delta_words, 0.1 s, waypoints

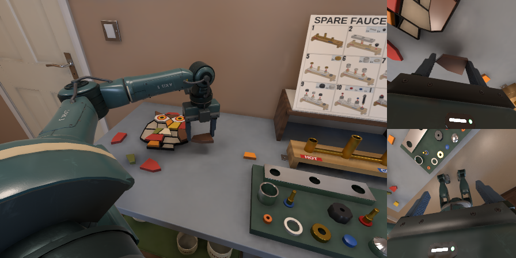R 259 86 105, 0 100 0, 71 0 -71, 110. L 25 365 498, 1 100 0, 97 -1 25, 72. Base. Head 45 34. Camera 438, 0 57 82, 100 0 0

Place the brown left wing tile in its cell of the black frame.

R right 0 L left 97 up 6 away 36 ccw 31 close 5 B500500500 E497500
